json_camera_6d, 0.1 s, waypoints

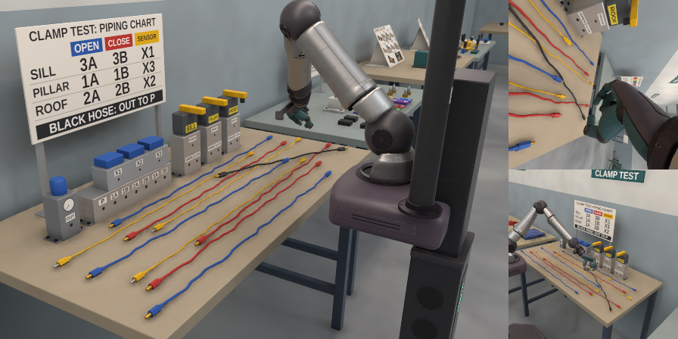R 178 -151 1800, 53 62 58, -54 -28 79, 12, tips 18 28 106, 18 66 108, 6 44 74, -10 40 66, -21 39 60. Base. Camera 671, 2 -93 -37
{"arm": {"position": [0.178, -0.151, 1.800], "rotation": [-0.656, 0.732, -0.183, -0.537, -0.282, 0.795], "gripper": 0.012, "thumb": [0.018, 0.028, 0.106], "index": [0.018, 0.066, 0.108], "middle": [0.006, 0.044, 0.074], "ring": [-0.010, 0.040, 0.066], "little": [-0.021, 0.039, 0.060]}, "base": [0.000, 0.000, 0.000]}

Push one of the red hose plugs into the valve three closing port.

{"arm": {"position": [0.129, -0.126, 1.754], "rotation": [-0.685, 0.666, -0.295, -0.578, -0.251, 0.776], "gripper": 0.012, "thumb": [0.018, 0.028, 0.106], "index": [0.017, 0.067, 0.108], "middle": [0.006, 0.044, 0.074], "ring": [-0.010, 0.040, 0.065], "little": [-0.021, 0.039, 0.060]}, "base": [0.000, 0.000, 0.000]}
